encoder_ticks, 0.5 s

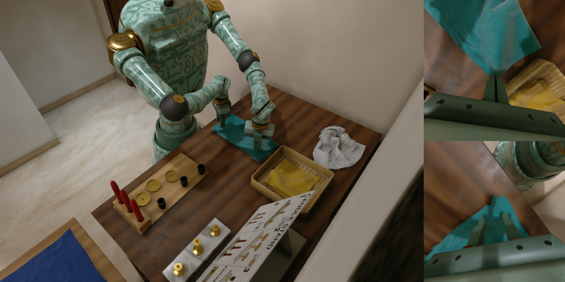R joints 81 10 -105 108 97 -95 70, 330 13 60, 0 0 -100, -88 48 0, 36. L joints 71 -7 -66 46 88 -110 22, 558 -19 77, -1 1 -100, 88 48 0, 2. Torso joints 313. Base. Camera 943 -691 897, -48 50 -72, 74 67 -2
2972,2158,852,3281,3148,972,2847,36,2859,1966,1301,2575,3048,794,2296,2,313,0,0,2048

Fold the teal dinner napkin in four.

2974,2175,862,3258,3156,978,2803,36,2925,1838,1313,2313,3007,895,2153,2,313,0,0,2048
